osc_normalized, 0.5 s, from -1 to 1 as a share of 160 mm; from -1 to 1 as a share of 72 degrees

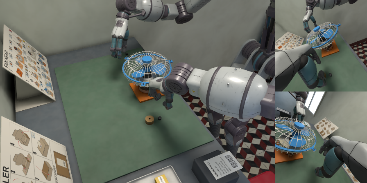R 626 -294 163, 13 15 -98, 68 70 20, 59, tips 22 18 153, 34 97 154, 9 98 154. L 585 80 120, -1 -1 -100, -24 97 -1, 17, tips 24 -31 133, 26 -82 135, 8 -54 93. Base. Camera 943 701 844, -28 -68 -68, -92 40 -2

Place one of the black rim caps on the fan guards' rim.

[0.000, 0.000, 0.000, 0.000, 0.000, 0.000, 0.01, 0.000, 0.000, 0.000, 0.000, 0.000, 0.000, 0.000, 0.000, 0.000, 0.001, -0.002, -0.237, 0.000, 0.000, 0.000, 0.74, -0.003, -0.002, 0.005, -0.003, -0.019, 0.004, 0.000, -0.005, 0.008, 0.000, 0.000, 0.000]
